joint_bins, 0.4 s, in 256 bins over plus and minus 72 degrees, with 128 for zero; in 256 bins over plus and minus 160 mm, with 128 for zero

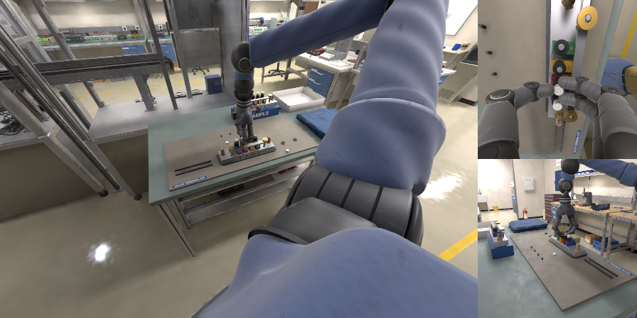R joints -13 116 4 125 -67 15 -22, 525 -562 94, 0 0 -100, -90 44 0, 6, tips 0 -16 158, 15 11 160, -15 13 160. Torso joints 596. Base. Head -48 44. Camera 108 -69 586, 48 -53 -70, -74 -67 0

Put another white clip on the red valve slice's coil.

128 128 128 128 128 128 128 18 128 123 129 128 131 128 128 133 129 128 128 128 128 128 128
